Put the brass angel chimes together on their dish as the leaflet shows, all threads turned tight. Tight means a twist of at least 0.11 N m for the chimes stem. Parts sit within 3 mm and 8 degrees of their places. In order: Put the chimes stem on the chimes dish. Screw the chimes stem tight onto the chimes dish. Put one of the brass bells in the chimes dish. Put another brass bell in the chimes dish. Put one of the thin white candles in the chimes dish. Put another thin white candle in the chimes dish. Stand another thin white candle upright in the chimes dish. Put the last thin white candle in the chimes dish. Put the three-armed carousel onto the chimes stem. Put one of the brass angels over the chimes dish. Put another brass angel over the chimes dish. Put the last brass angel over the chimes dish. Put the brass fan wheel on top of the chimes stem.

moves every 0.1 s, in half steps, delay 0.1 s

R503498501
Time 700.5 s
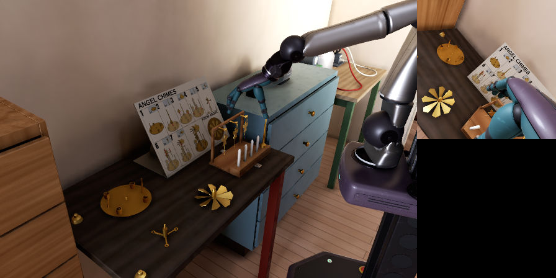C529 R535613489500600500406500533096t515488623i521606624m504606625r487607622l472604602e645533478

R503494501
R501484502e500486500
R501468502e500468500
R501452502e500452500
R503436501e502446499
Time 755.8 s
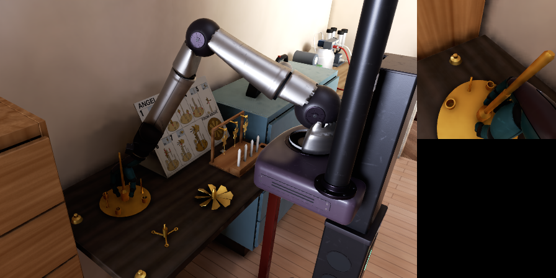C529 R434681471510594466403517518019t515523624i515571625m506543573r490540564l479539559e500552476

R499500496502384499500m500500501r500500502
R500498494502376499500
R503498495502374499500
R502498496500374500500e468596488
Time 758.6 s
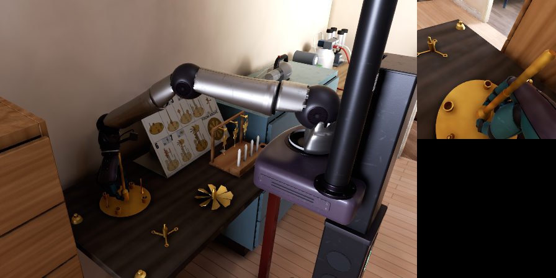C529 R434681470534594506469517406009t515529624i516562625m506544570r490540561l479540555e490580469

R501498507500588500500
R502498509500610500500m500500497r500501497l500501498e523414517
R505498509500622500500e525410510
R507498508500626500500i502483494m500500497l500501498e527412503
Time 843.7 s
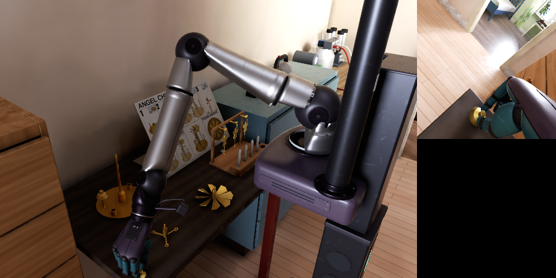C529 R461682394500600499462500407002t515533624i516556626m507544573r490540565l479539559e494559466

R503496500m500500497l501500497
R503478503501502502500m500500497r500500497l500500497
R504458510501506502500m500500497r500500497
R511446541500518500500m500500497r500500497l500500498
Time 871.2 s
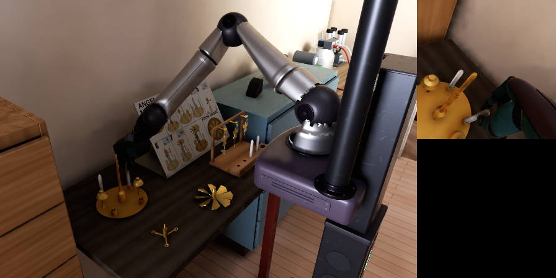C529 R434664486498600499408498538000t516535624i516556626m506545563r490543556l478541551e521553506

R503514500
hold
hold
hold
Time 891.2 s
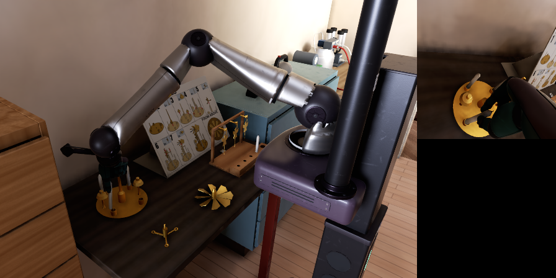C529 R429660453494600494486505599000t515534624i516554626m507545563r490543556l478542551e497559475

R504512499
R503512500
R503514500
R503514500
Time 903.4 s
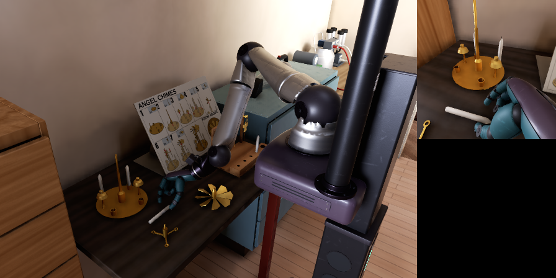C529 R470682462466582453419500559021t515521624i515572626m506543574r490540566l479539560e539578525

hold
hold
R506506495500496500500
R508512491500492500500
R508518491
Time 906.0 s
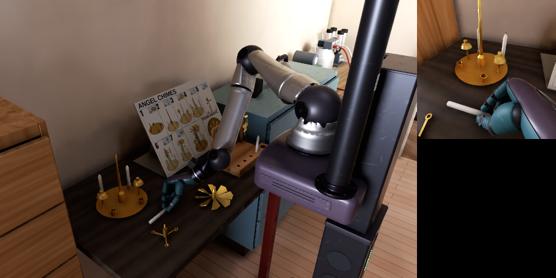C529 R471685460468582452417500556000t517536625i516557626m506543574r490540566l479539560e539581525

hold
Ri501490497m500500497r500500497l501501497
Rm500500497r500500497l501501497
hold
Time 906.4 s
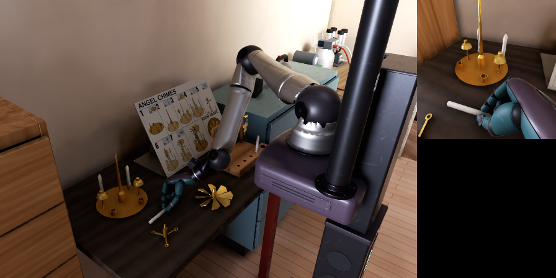C529 R471685460468582452417500556000t517537624i516556626m506544571r490540563l479539557e539581525

Rm500500497r500500497l500500498
Rm500500497r500501497l500500498
hold
R502502499m500500497r500501497l500501498
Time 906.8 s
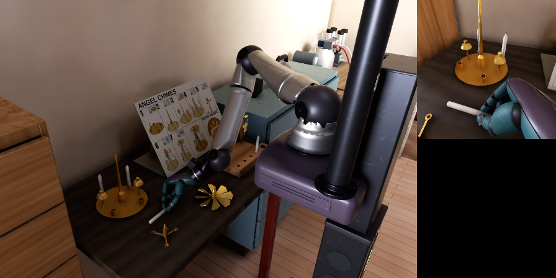C529 R471685460468582452417500556000t517536625i516555626m506544567r490541559l479540553e539581525

R502498499
R502494499t499509498m500501498r500501498
R502488499i502491497m500501498r500502499l500501499
R502480499t500508498i501493497m500501499l500501500
R502474499t501506498i501495498m500500501r500500501l500500501
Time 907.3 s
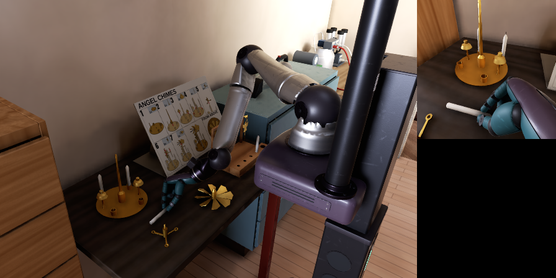C529 R471685460468582452417500556000t516536625i516555626m506545564r490542557l478541552e539580525

R503470500m500499503r500499503l501499502
R503466500l501499502
R503464500m500499502
R502466499
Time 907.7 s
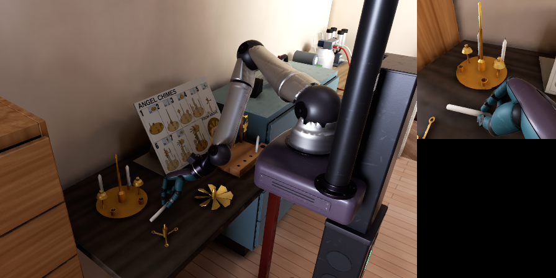C529 R471680461468582452417500556000t516536625i516556626m506544566r490542559l479540553e539576525

R502474499
hold
hold
hold
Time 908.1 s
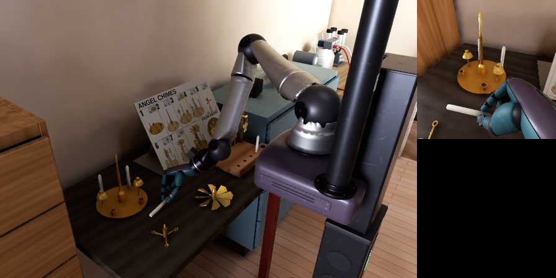C529 R471676460468582452417500556000t516536625i516556626m506544567r490542559l479540554e540571524

hold
R497482497515496493500e468454472
R493466492528494484500
R488446486547490472500
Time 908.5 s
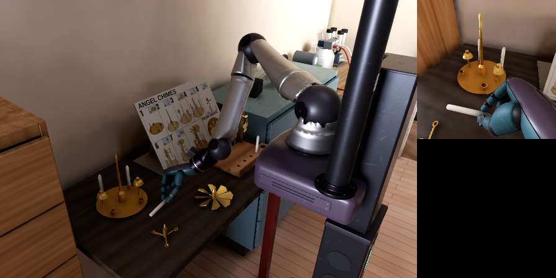C529 R471675460470584455417500555000t516536625i516556626m506544567r490542559l479540554e536565521

R483434483561488463500
R477424480571484460500
R466418476577482457500t502508498i501493498l500500501e426326239
R440424470576478463500l500501500e447378255
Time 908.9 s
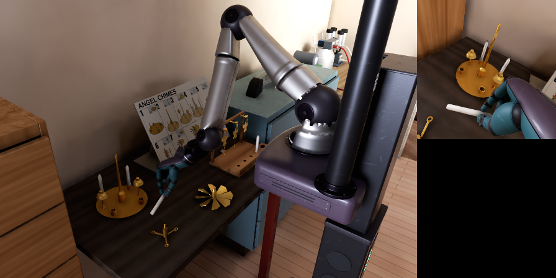C529 R469668460487597478414500550000t516536625i516556626m506544567r490542559l479540554e522543499

R413434464575472467500t502509497i501492497m500501499r499500499e456434293
R392452458575466470500i501491497m500501498l500500499e450486335
R384470457574462473500r500501498l500500499
R383488456577462476500l500500499
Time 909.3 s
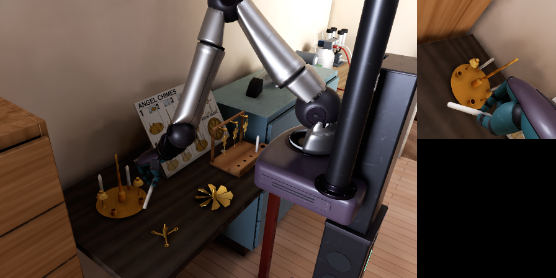C529 R456657457507597524406498535000t517537624i516556626m506545566r490542559l478541553e511530461

R385502459577462479500
R394514462573464484500
R404520469567466489500
R424522476556472494500
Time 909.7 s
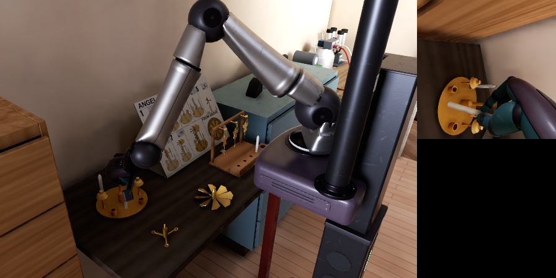C529 R440657452509581557401499517000t517537624i516556626m506545565r490543558l478541553e502539448

R442520482543478497500
R464512489528486499500
R482506494t500507498i501493498m500500499
Rt500505499i501495499m500499500r500499501
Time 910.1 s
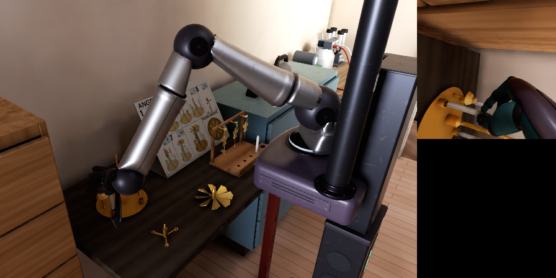C529 R428659449503562578400500503000t517537624i516556626m506545565r490543558l478541553e496551437

Rm500499501l501500501
Ri501494498m500500502r500499502
Rm500500502l501499502
hold
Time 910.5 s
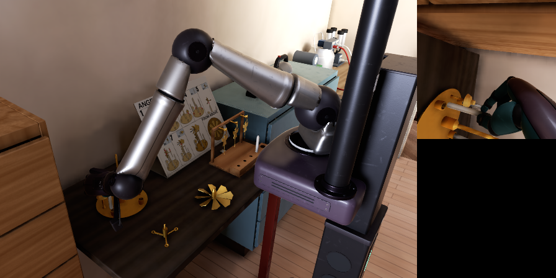C529 R427659449502561579400500502000t517536625i516556626m506544566r490542559l479541553e495551437

R504502502
R508504503501500502500
R510506505
R511504504
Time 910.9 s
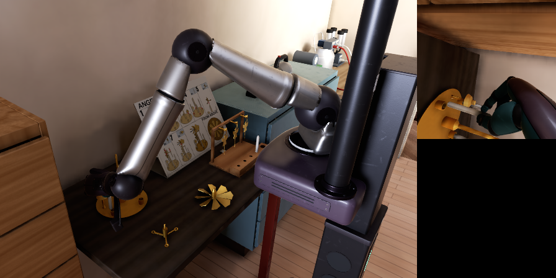C529 R428660450501561579400499502000t517536625i516556626m506544567r490541560l479540555e495552437

R507504502501500502500
R504504502
R503506500
R503508500
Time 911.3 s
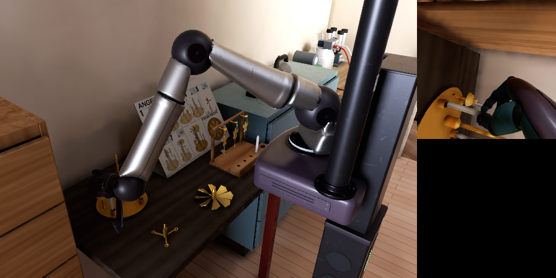C529 R429661450501560580400499502000t517536625i516556626m506544567r490541560l479540555e495552437

R503508500
R503508500
R503510500
R503512500
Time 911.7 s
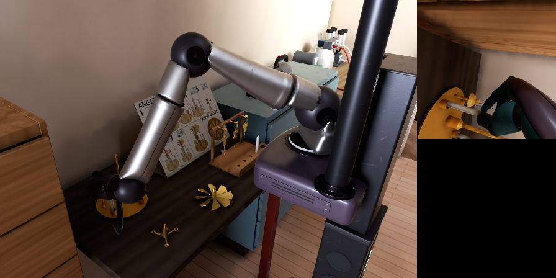C529 R429662450501560580400499502000t517536625i516556626m506544567r490541560l479540555e495553436

R503512500
R503514500
R503514500
R503514500
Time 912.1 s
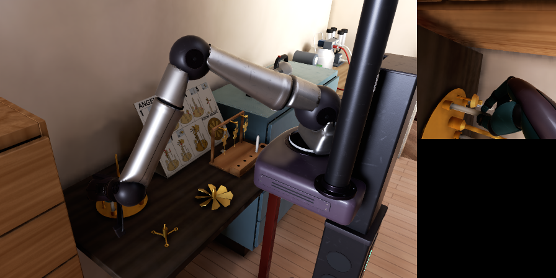C529 R429665450501560580400499502000t517536625i516556626m506544567r490541560l479540555e494555436

R503510500
R503506500
hold
hold
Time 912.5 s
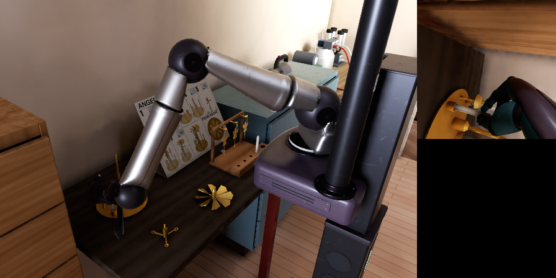C529 R429667450501560580400499502000t516536625i516556626m506544567r490541560l479540555e493557436

R501500502t499504499m500500501r500500501
hold
hold
hold
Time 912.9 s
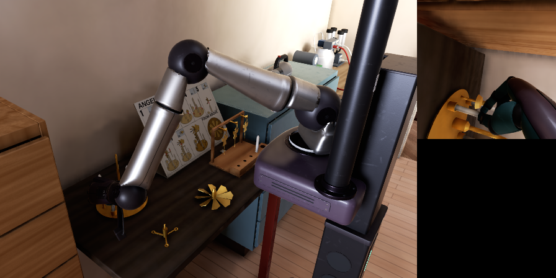C529 R429667450501560580400499502000t516540624i517552625m506544568r490541561l479540555e493557436

hold
R504498502
hold
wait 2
R503496500
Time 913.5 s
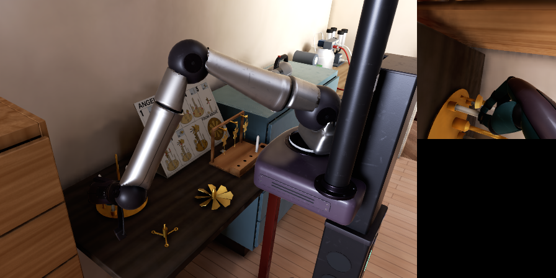C529 R429667450501560580400499502000t516540624i517552625m506544568r490541561l479540555e493557436

Rt499497500i499503500m500500501r500500501l500500501
R503494500t499487500i499514501m500500502r500499503l500500502
R502492499t499479501i498522501m500501504r500498504l500500503
R503476495t500481500i499520500
R505458490499500498500m500500502r500500502l500500502
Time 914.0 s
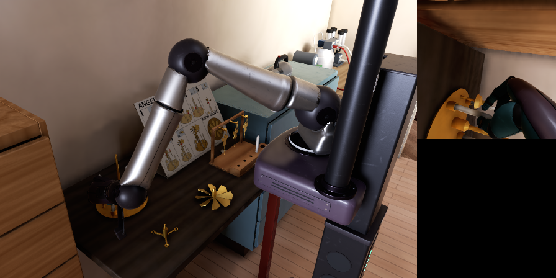C529 R429667450501560580400499502010t515529624i516564626m506544570r491540563l479540557e493557436

R515438495497504500500m500500502
R528424508494510500500m500499502r500501501
R547406530490520501500l500499501
R569394552486530502500
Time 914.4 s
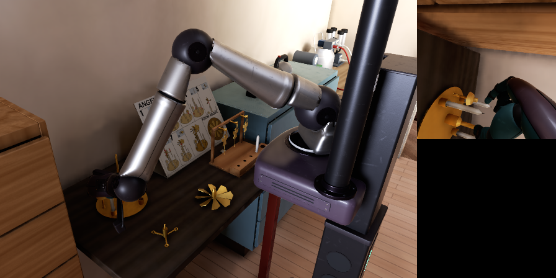C529 R430659449502561579400499504027t515518624i515576625m506544573r491540565l479540559e496550437

R590396573481540506500
R606408586479548510500
R622434595479554515500
R630458602480558520500
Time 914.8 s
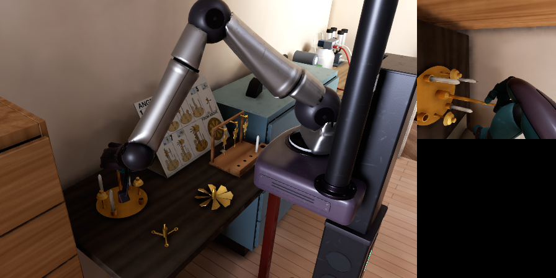C529 R445642460516570570403497526027t515517624i515576625m506544574r491540566l478539560e509530447

R637478606481560521500
R639490610481560524500
R641494611483560526500
R642496613483560526500
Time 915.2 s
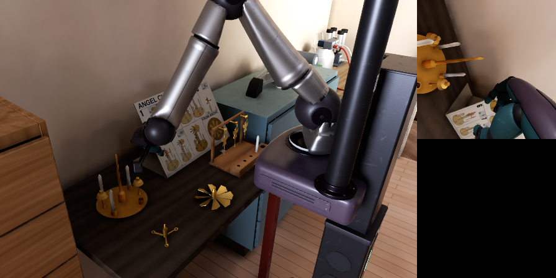C529 R463639474526578557415491551027t515517624i515576625m506544574r491540566l478539560e516523453

R641496611483560526500
R641498611483560526500
R642498610483560526500
R642498610483560526500
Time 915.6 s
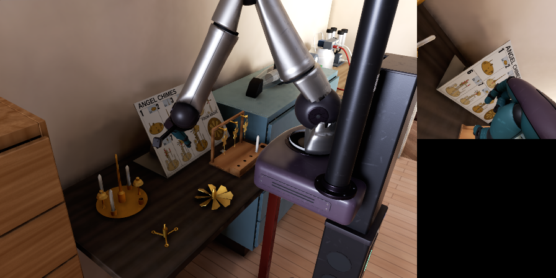C529 R485639491530587539437487577027t515517624i515576625m506544574r491540566l478539560e527516459

R644496608483560526500
R644496608483560526500
R644498608483560526500
R644500608483560526500
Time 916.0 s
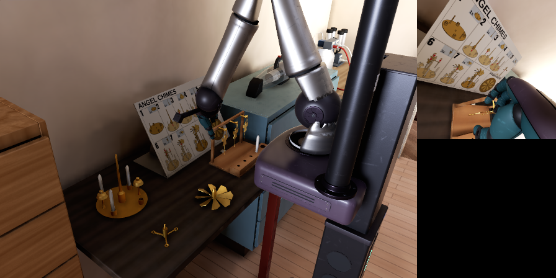C529 R507639508527594521467488594027t515517624i515576625m506544574r491540566l478539560e539511465

R645506607484558527500
R644516606487558527500
R640536601491556526500
R632556595492554525500
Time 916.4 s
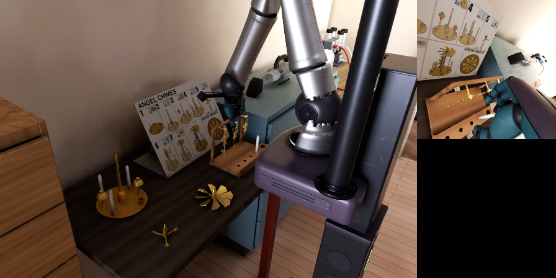C529 R532640527515599503504496600027t515517624i515576625m506544574r491540566l478539560e549509473

R616574582497548521500
R598580568500540518500
R574572549502532514500
R554556535504522510500
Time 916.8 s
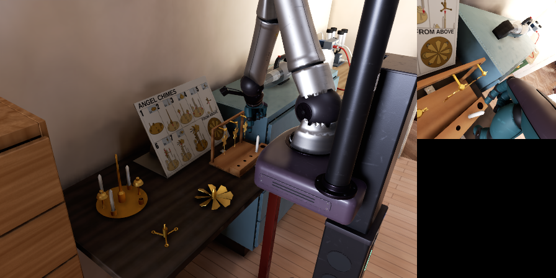C529 R549652540504600499530500595027t515517624i515576625m506544574r491540566l478539560e549517489

R533534519502514506500
hold
hold
hold
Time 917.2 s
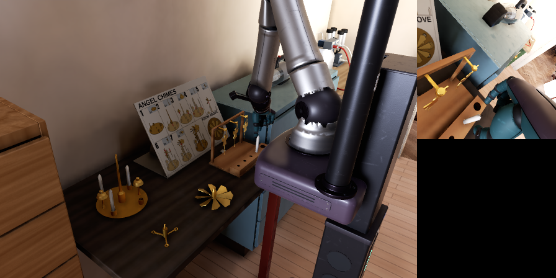C529 R554657543500600499537501593027t515517624i515576625m506544574r491540566l478539560e550520495

R502500499
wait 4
R500500497
hold
hold
R502508496t500505500i500496500
R503516495
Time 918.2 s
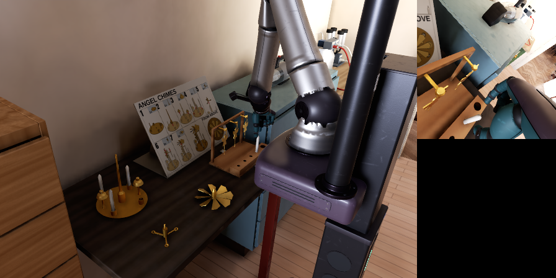C529 R554658543500600500537500593027t515517624i515576625m506544574r491540566l478539560e550521495

R506528495i500496500
R506534495t500504500i500496500
R505534496
R503528497t500503500i500496500
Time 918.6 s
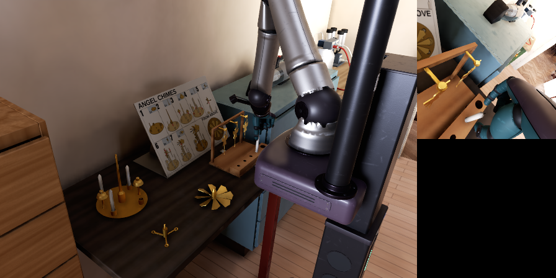C529 R554661542500600499537501593020t515522624i515571625m506544574r491540566l478539560e550523499

R502520499t500503500i500496500
Rt500503500
Rt500503500i500496500
Rt500504500i500496500
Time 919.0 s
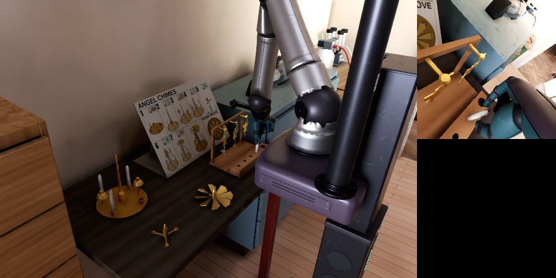C529 R554665542500600499538501593014t516526624i515567625m506544574r491540566l478539560e550527502

Ri500496500
Rt499504500i500496500
Rt499504500i500496500
Ri500496500
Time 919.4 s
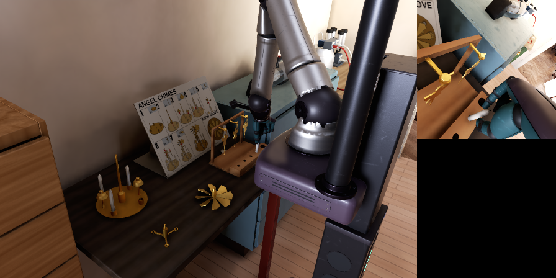C529 R554665542500600500537500593007t515531624i516562625m506544574r491540566l478539560e550527503

Rt500504500i500496500
Rt500504500i500496500
Rt500504500i500496500
Rt500501500i500499500
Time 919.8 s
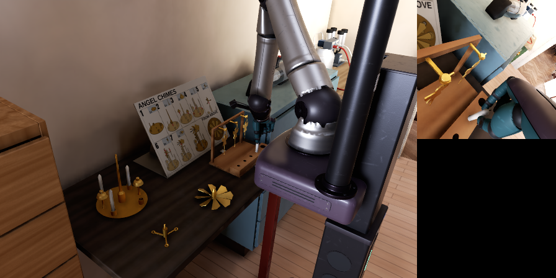C529 R554665542500600500537500593001t515534624i516558626m506544574r491540566l478539560e550527503

R502494499t501505498i501495498m500500499r499500499l500500499
R502478499t501509497i502491496m500500497r500500497l501500497
R502456499t501511496i502489496
R502438499m500500497r500500497l501501497
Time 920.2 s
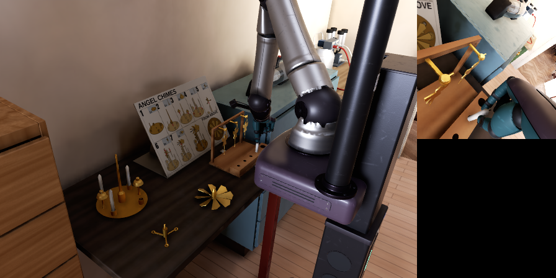C529 R554664542500600500537500593000t515535624i516557625m506544572r490540564l479539558e550525500

R498430494m500500497r500500497l501501497
R480434483500498500500m500500497
R456442467m500500497r500500497l500500498e493456427
R422452443500494500500e483462425
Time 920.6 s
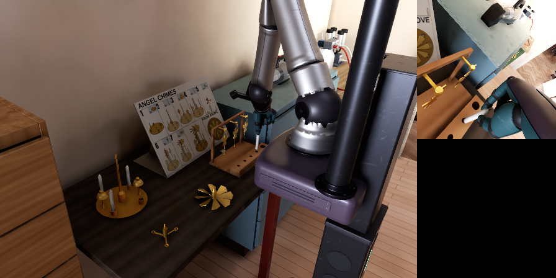C529 R554655542500600500537500593000t515536624i516557625m506544569r490540561l479540555e550518492

R396460423500492500500m500500497r500501497l500500498
R375466407500490500500
R367470401500490500500
R363474396500490500500m500500497r499501498l500501499
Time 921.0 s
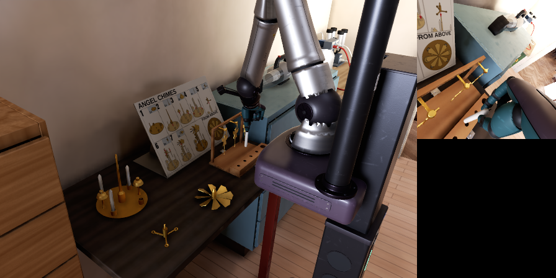C529 R539648532500600500534500594000t515536624i516557625m507544566r491541558l479540553e547513480

R362480395498490501500
R360486393498490501500
R360490393498490501500m500501499r500502499l500501499
R360496393497490500500
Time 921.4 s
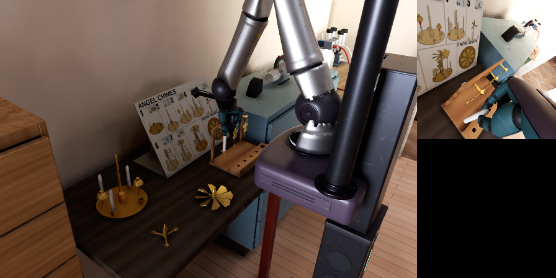C529 R517644516500600501529499596000t515536624i516557625m507544563r490542556l479541552e542511472

R359498395497490500500
R359504395497490500500
R359510395500490500500
R362522395500490500500
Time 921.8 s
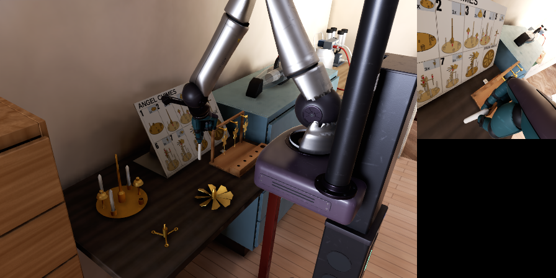C529 R491644497500600500523500597000t515536624i516557625m507545563r490543556l478542551e530516468

R363532396500490500500
R366544399498490501500
R368554402498490501500
R379556409500490503500
